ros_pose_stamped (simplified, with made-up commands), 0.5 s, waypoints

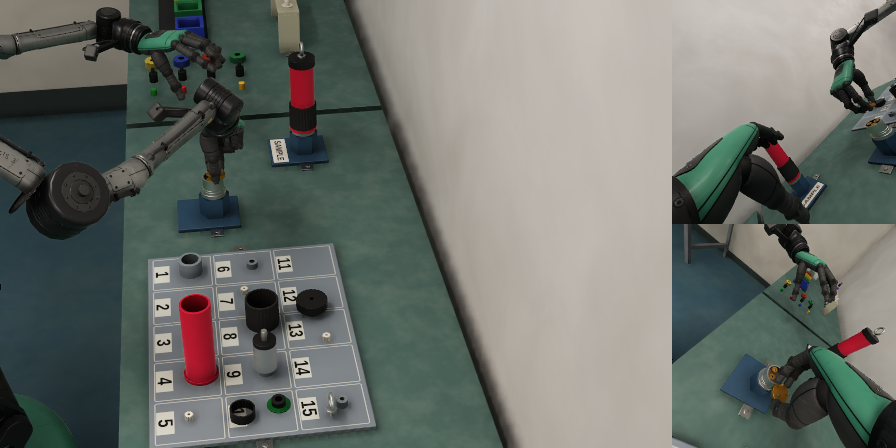R 536 -95 115, -1 -1 -100, 41 91 -1, 22, tips 15 27 124, 24 63 125, 6 65 125, -10 43 56, -22 42 51. L 620 165 154, 39 -60 -70, -39 59 -71, 96, tips 15 12 123, 21 -106 124, 4 -106 125, -12 -107 122, -28 -104 102. Base. Camera -124 -1665 1184, 41 71 -58, 86 -50 0
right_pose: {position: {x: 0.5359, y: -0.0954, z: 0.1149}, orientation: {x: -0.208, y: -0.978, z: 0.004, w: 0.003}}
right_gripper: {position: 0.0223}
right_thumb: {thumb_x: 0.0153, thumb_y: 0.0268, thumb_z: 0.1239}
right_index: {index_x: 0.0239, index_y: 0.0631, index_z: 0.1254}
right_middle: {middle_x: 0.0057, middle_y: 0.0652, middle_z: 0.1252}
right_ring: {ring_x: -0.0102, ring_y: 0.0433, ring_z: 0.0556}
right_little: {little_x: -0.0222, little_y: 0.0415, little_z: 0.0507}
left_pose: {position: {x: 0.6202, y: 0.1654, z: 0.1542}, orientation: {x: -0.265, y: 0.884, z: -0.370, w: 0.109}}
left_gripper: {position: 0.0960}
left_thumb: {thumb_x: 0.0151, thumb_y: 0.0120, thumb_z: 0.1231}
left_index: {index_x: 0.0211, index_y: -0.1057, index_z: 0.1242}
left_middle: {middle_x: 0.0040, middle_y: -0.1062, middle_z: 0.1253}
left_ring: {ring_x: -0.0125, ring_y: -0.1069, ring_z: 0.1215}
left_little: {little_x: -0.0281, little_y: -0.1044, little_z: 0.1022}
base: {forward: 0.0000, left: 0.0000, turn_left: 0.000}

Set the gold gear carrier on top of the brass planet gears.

right_pose: {position: {x: 0.5451, y: -0.0549, z: 0.1034}, orientation: {x: -0.203, y: -0.979, z: 0.000, w: 0.002}}
right_gripper: {position: 0.0075}
right_thumb: {thumb_x: 0.0168, thumb_y: 0.0378, thumb_z: 0.1210}
right_index: {index_x: 0.0228, index_y: 0.0574, index_z: 0.1237}
right_middle: {middle_x: 0.0064, middle_y: 0.0612, middle_z: 0.1231}
right_ring: {ring_x: -0.0105, ring_y: 0.0427, ring_z: 0.0558}
right_little: {little_x: -0.0218, little_y: 0.0415, little_z: 0.0506}
left_pose: {position: {x: 0.6201, y: 0.1655, z: 0.1542}, orientation: {x: -0.265, y: 0.884, z: -0.370, w: 0.109}}
base: {forward: 0.0000, left: 0.0001, turn_left: 0.000}
